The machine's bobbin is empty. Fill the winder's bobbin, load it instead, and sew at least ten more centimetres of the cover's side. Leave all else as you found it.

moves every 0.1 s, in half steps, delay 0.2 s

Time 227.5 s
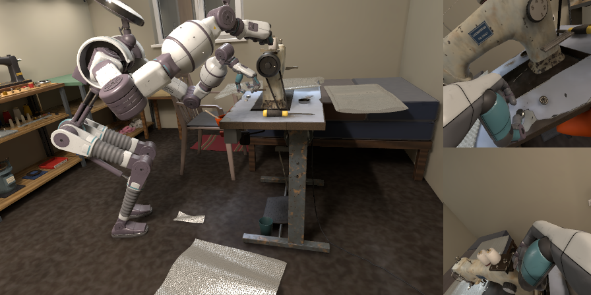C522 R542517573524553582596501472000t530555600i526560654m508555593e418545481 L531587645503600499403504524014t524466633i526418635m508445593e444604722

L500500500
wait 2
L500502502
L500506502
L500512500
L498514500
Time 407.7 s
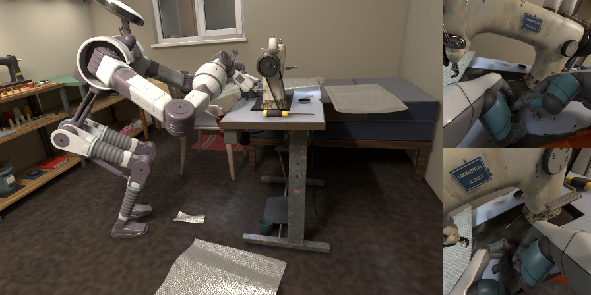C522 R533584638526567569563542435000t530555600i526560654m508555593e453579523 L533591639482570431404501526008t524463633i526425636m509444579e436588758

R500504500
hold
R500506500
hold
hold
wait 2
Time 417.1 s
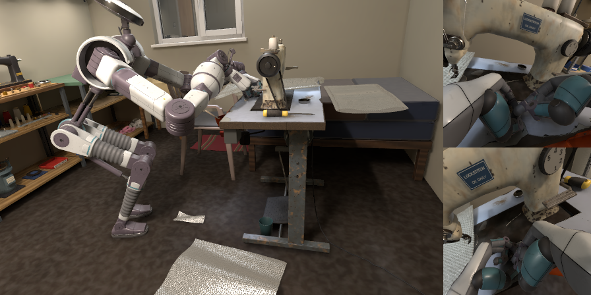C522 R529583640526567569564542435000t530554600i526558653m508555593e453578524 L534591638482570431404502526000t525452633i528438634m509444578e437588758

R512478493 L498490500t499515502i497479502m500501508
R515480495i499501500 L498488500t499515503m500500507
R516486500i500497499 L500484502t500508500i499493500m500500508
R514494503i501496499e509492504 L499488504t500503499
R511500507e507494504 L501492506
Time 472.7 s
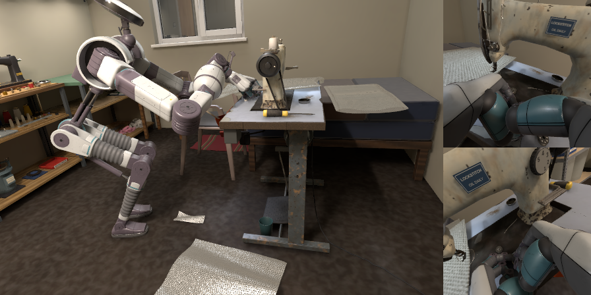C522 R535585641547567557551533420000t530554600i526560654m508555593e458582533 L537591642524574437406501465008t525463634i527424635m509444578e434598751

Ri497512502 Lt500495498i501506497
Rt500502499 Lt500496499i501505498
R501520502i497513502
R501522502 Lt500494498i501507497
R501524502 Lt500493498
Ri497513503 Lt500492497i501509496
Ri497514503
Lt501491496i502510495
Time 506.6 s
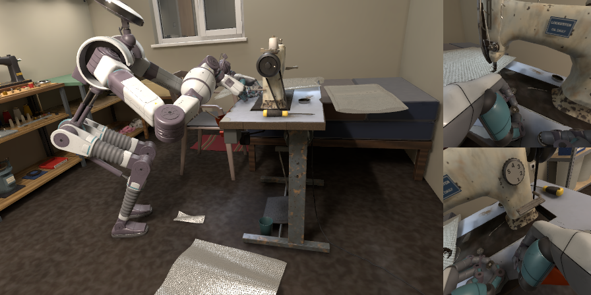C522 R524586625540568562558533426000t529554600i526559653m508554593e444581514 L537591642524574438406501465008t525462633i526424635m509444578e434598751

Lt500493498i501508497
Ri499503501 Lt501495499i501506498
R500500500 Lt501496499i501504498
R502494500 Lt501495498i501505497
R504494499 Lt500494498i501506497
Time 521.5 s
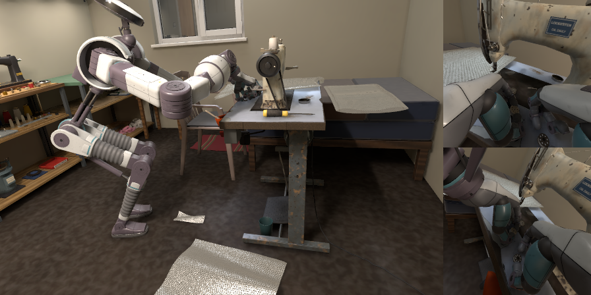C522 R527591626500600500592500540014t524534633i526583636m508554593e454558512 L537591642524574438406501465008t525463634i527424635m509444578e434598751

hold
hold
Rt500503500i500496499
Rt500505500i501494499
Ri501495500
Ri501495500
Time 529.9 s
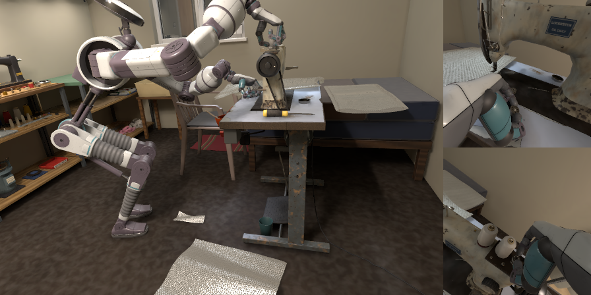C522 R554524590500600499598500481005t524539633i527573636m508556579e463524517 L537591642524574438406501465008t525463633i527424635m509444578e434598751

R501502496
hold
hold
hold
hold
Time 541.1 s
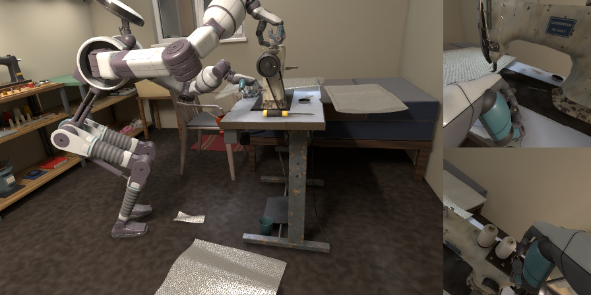C522 R554524590500600499598500481004t525540634i527573636m508556579e463525518 L537591642524574438406501465008t525463633i527424635m509444578e434598751

hold
hold
R502502500
R504500499
hold
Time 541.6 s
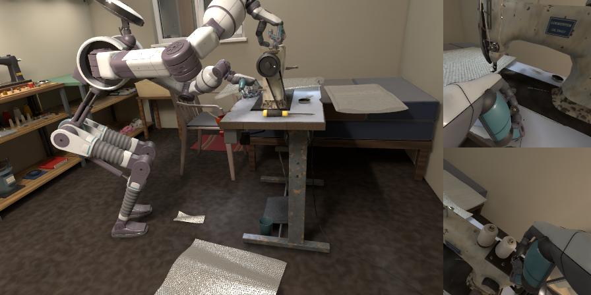C522 R554524590500600499598500481004t525540634i527573636m508556579e463525518 L537591642524574438406501465008t525463634i527424635m509444578e434598751

R503496497
Lt500495499
R502498499
R502502500 Li501506497
R500504500
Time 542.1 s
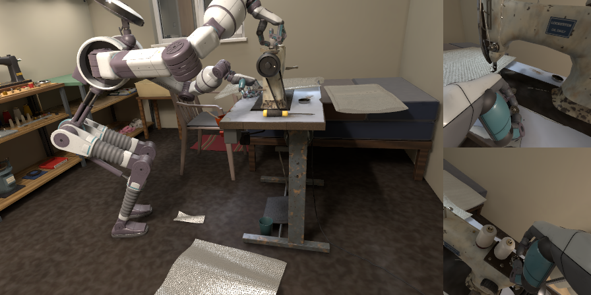C522 R555523589500600499598500481004t525540634i527573636m508556579e463525518 L537591642524574438406501465008t524463634i527424635m509444578e434598751

Lt501494498
R500502500 Lt501493497i501507497
R502502500 Lt501492497i501508497
R500504500
R500504500
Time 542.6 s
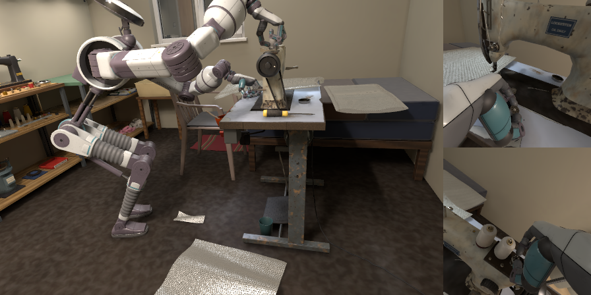C522 R555524589500600499598500481004t525540634i527573636m508556579e463525518 L537591642524574438406501465008t525463634i527424635m509444578e434598751

Lt500494498i501506497
R500502500 Lt500496499i500504498
R500500498
Li501504498
R499498496
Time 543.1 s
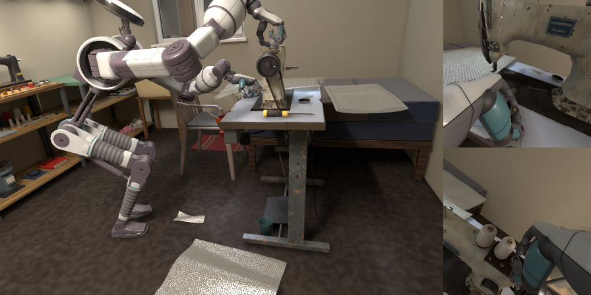C522 R555524589500600499598500481004t525540634i527573636m508556579e463525518 L537591642524574438406501465008t525463634i526424635m509444578e434598751

R499496496
hold
R500500500 Lt500495498i500505498
R500502500
R500504500 Li501505498
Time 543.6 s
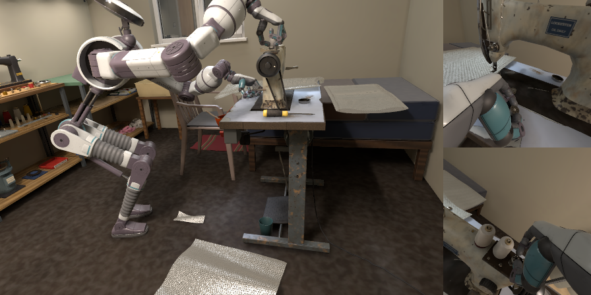C522 R555523588500600499598500481004t525540634i527573636m508556579e463525517 L537591642524574438406501465008t525463634i527424635m509444578e434598751

hold
R500504500
hold
R500504500
hold
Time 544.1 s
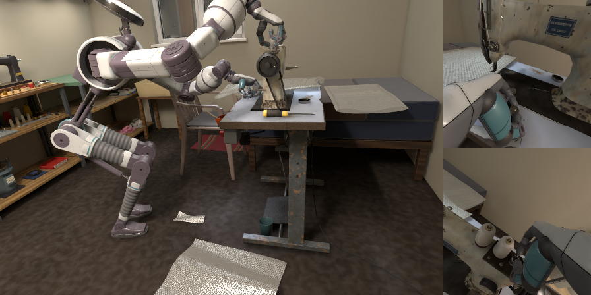C522 R555524588500600499598500481004t525540634i527573636m508556579e463525517 L537591642524574438406501465008t525463633i527424635m509444578e434598751

R500502502
R498500500
hold
R498498500
R498496501
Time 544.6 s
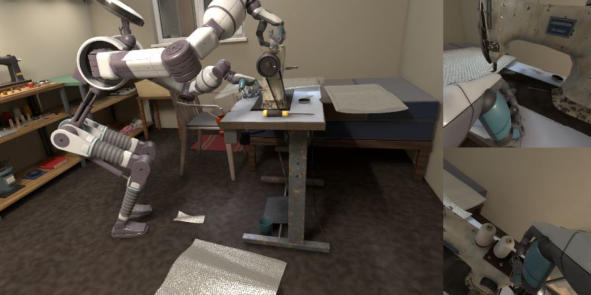C522 R554524588500600499598500481004t525540634i527573636m508556579e463525517 L537591642524574438406501465008t525463633i527424635m509444578e434598751

hold
R500500500
hold
R500504500
hold
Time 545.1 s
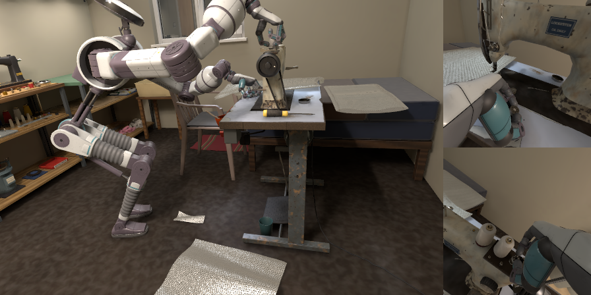C522 R554523588500600499598500481004t525540634i527573636m508556579e463525517 L537591642524574438406501465008t525463633i527424635m509444578e434598751

R500504500
hold
hold
R502504500
R500502498
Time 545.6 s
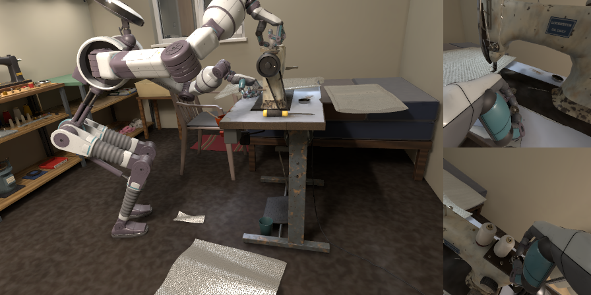C522 R554524588500600499598500481004t525540634i527573636m508556579e463525517 L537591642524574438406501465008t525463633i527424635m509444578e434598751

R500500500
R500500502
R499498504
R497496503
hold
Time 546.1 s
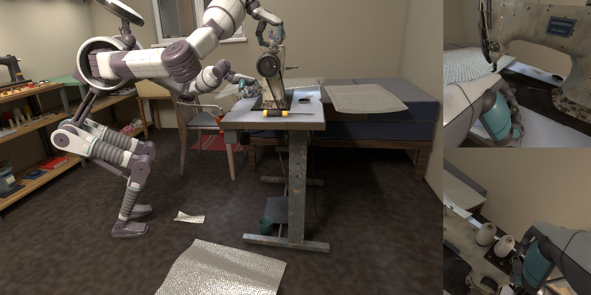C522 R554524589500600499598500481004t525540634i527573636m508556579e463525517 L537591642524574438406501465008t525463633i527424635m509444578e434598751

R500500500
R500504500
hold
R500502500
R502502500
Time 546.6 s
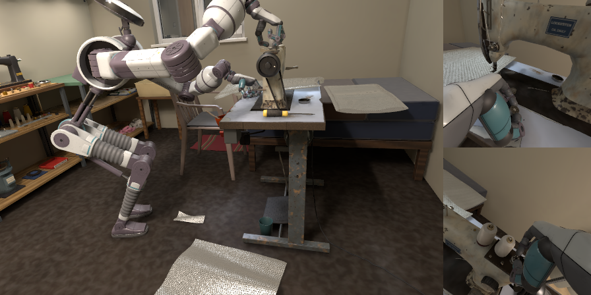C522 R553524589500600499598500481004t525540634i527573636m508556579e463525517 L537591642524574438406501465008t525463633i527424635m509444578e434598751

R502504500t502508496i501491495
R500504500
hold
R502502500
R503500503
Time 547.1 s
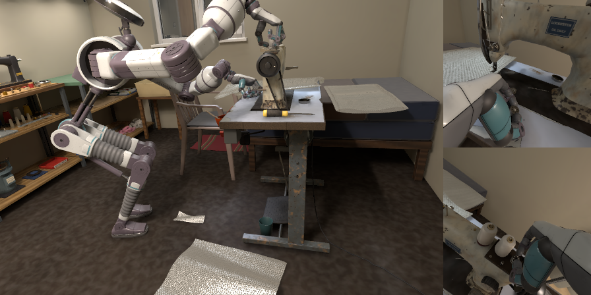C522 R553524589500600499598500481005t526539634i527572635m508556579e463525517 L537591642524574438406501465008t525463633i527424635m509444578e434598751

R501500502
R499498504
R501496502
R501498502
R502502500
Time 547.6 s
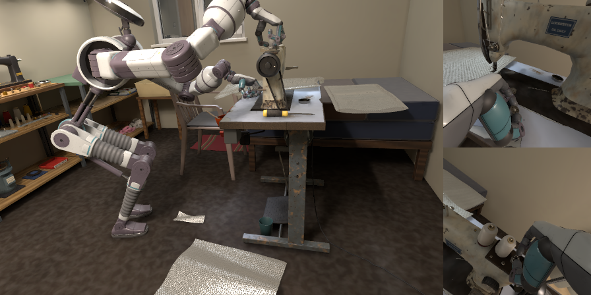C522 R554524590500600499598500481005t526539634i527572636m508556579e463525518 L537591642524574438406501465008t525463633i527424635m509444578e434598751

hold
R500502498
R500502500 Lt501494498
hold
hold
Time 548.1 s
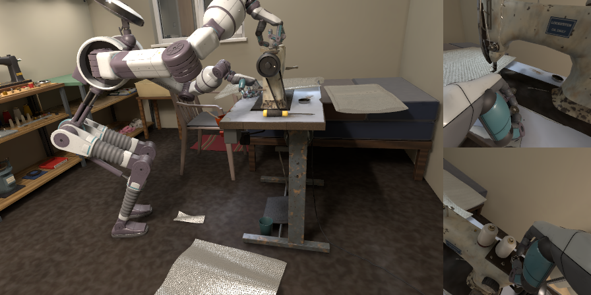C522 R554524590500600499598500481005t526539634i527572635m508556579e463525518 L537591642524574438406501465008t525463633i527424635m509444578e434598751

R500500500502500500500
R498500500
hold
hold
hold
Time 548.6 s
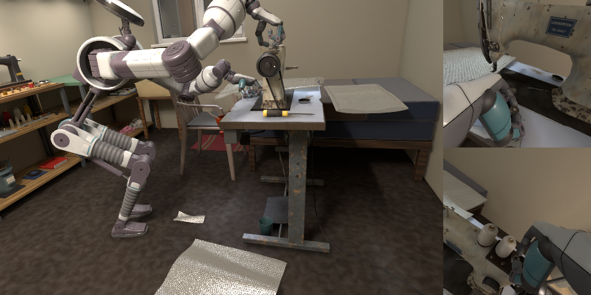C522 R553524590500600500598500481005t526539634i527572636m508556579e463526517 L537591642524574438406501465008t525463633i527424635m509444578e434598751

R500504500
R500506500
hold
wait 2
R500508500
hold
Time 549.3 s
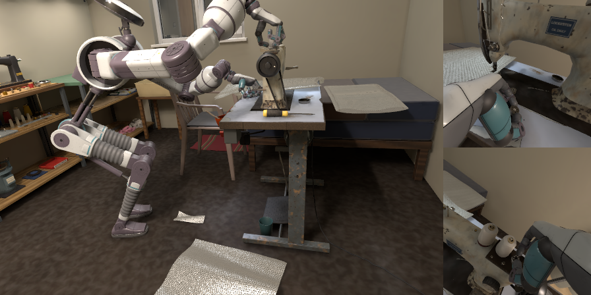C522 R553524590500600500598500481005t526539634i527573635m508556579e463526517 L537591642524574438406501465008t525463633i527424635m509444578e434598751

hold
R502496500
R500486500
R500478500
R500476500
R500484500
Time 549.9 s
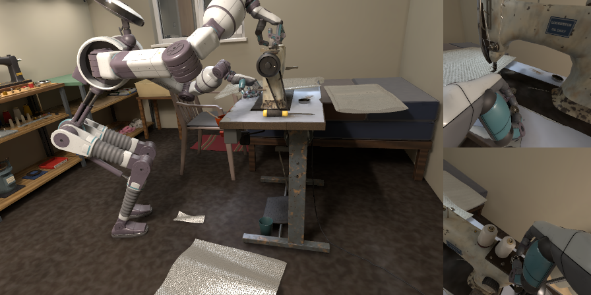C522 R553522590500600500598500481005t526539634i527572635m508556579e463525518 L537591642524574438406501465008t525463633i527424635m509444578e434598751

hold
Rt500509496
hold
hold
R500504498
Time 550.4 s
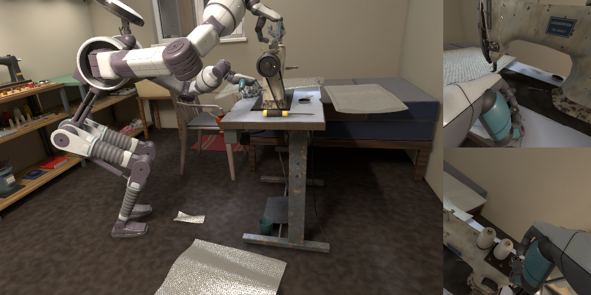C522 R553520590500600500598500481005t525539634i527572635m508556579e464524519 L537591642524574438406501465008t525463633i527424635m509444578e434598751

R500510498
R500514498
R502514499
R502512499
R500512498
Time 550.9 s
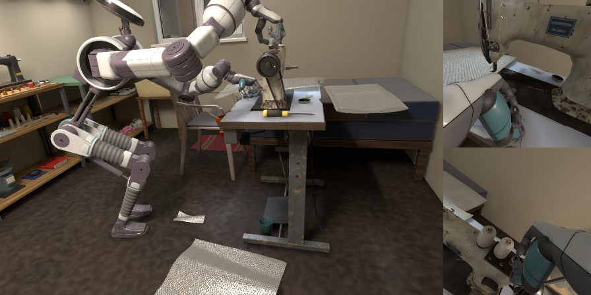C522 R554522589500600500598500481005t525539634i527572635m508556579e463525518 L537591642524574438406501465008t525463633i527424635m509444578e434598751

R500508500
R500504500
hold
hold
R500502500
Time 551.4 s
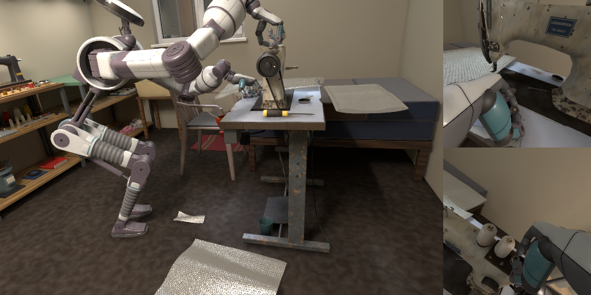C522 R554524589500600500598500481005t525539634i527572635m508556579e463526518 L537591642524574438406501465008t525463633i527424635m509444578e434598751

R500504500
hold
hold
R500502500
R500504500
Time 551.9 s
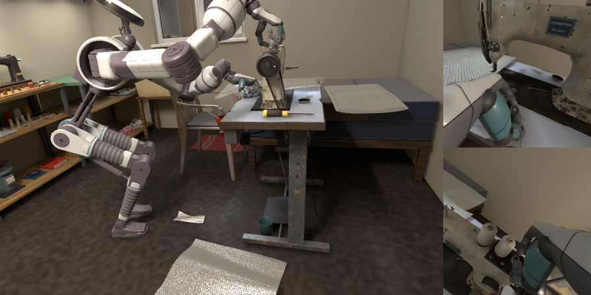C522 R554524589500600500598500481005t525539634i527572635m508556579e463526517 L537591642524574438406501465008t525463633i527424635m509444578e434598751

hold
hold
R502504500
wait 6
R502502500
hold
hold
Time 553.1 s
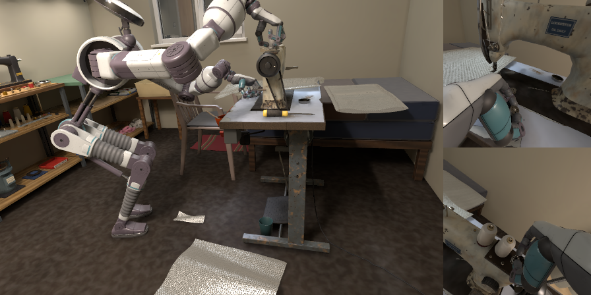C522 R554524589500600500598500481005t525539634i527572635m508556579e463526517 L537591642524574438406501465008t525463633i527424635m509444578e434598751

hold
R501504502
hold
hold
hold
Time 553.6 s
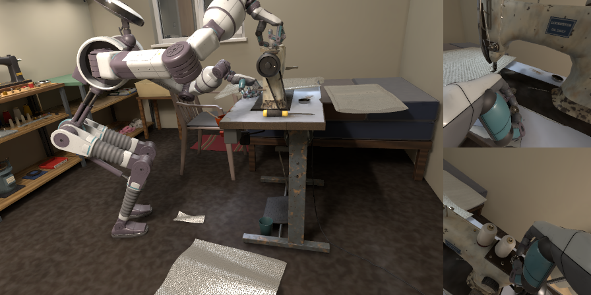C522 R554524589500600500598500481005t525539634i527572635m508556579e463526518 L537591642524574438406501465008t525463633i527424635m509444578e434598751

R500502500
hold
hold
hold
R500502500
hold
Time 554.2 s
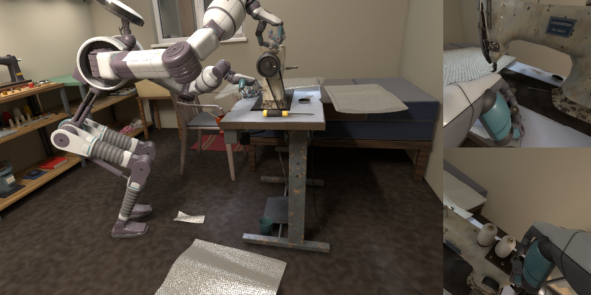C522 R554524589500600500598500481005t525539634i527572635m508556579e463526518 L537591642524574438406501465008t525463633i527424635m509444578e434598751

R500502498
hold
hold
R502502499
hold
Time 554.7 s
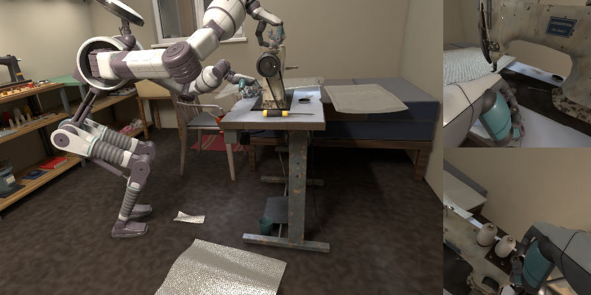C522 R554524589500600500598500481005t525539634i527572635m508556579e463526517 L537591642524574438406501465008t525463633i527424635m509444578e434598751

R502502500
Rt500509496
R501502502
Lt501495498i500504499
hold
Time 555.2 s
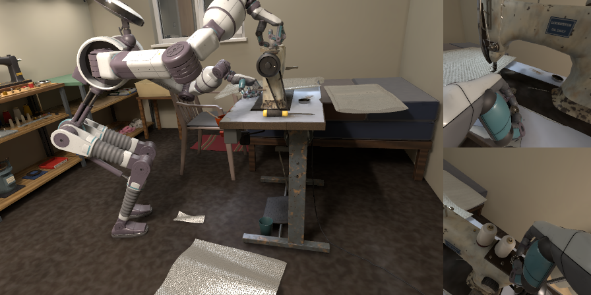C522 R554524589500600500598500481005t525539634i527572635m508556579e463526518 L537591642524574438406501465008t525463633i527424635m509444578e434598751

hold
R500502502
hold
R498502501
hold
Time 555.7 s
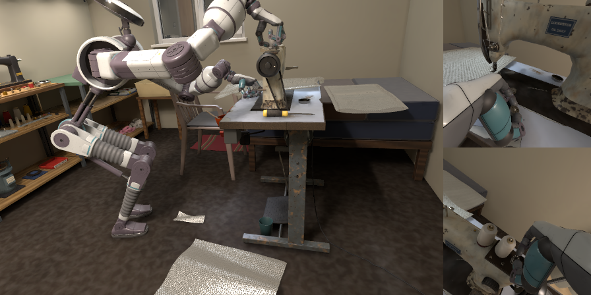C522 R554524589500600500598500481005t525539634i527572635m508556579e463526518 L537591642524574438406501465008t525463633i526424635m509444578e434598751

R498502500
hold
hold
R498502500
hold
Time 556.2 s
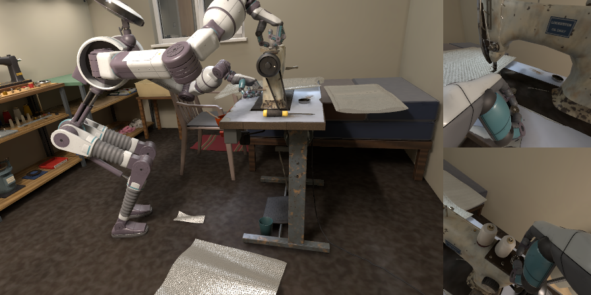C522 R554524589500600500598500481004t525539634i527573635m508556579e463526518 L537591642524574438406501465008t525463633i526424635m509444578e434598751

R499502498
hold
R500500498
R502500499
R502500500
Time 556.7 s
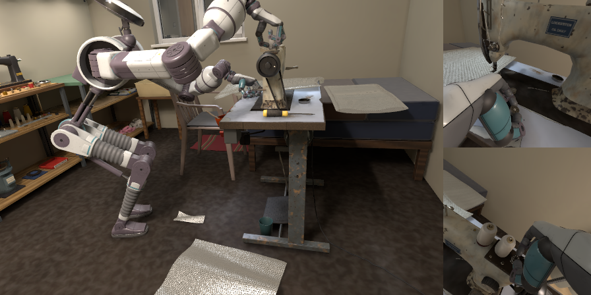C522 R554524589500600500598500481005t525539634i527572635m508556579e463527517 L537591642524574438406501465008t525463633i526424635m509444578e434598751

R502500500
R502500500
R501500502
Re500494500
R501500502
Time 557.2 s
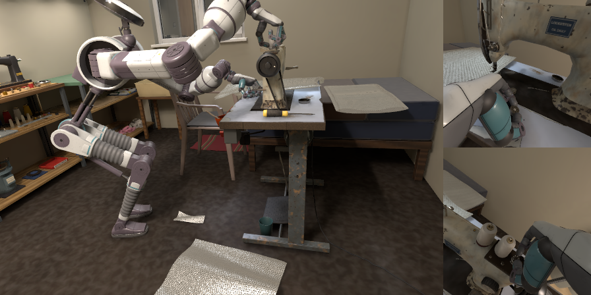C522 R554524589500600500598500481005t525539634i527572635m508556579e463527518 L537591642524574438406501465008t525463633i526424635m509444578e434598751

R500500502
R499500504
hold
R498500501
hold
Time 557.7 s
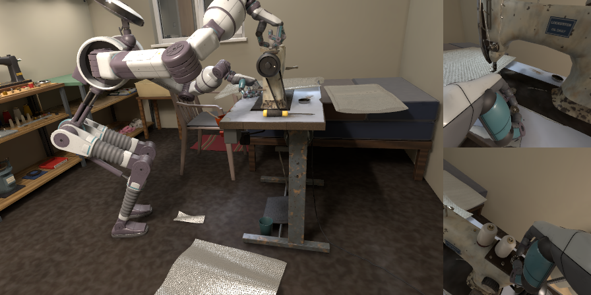C522 R554524589500600500598500481005t524539634i527572635m508556579e463526517 L537591641524574438406501465008t525463633i526424635m509444578e434598751

hold
R498500501
hold
Lt500496499i501505498
hold
